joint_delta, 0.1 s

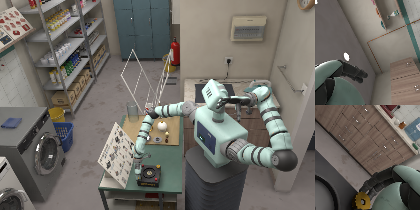R joints 45 59 -76 89 94 -30 -18, 440 -226 937, -1 -2 -100, 56 83 -2, 22, tips 12 22 104, 21 57 105, 5 57 105. L joints 160 93 -54 125 138 -132 52, 154 256 1711, 81 55 -21, -58 69 -44, 81, tips 13 10 103, 18 -89 104, 3 -90 105. Torso joints 444. Base. Camera 737 891 2340, -32 -76 -57, -90 42 -6

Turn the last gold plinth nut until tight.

R409491604569163441932485t502516495i499493498m500493498 L501500500500501499501500t500500500i500500500 B500500500
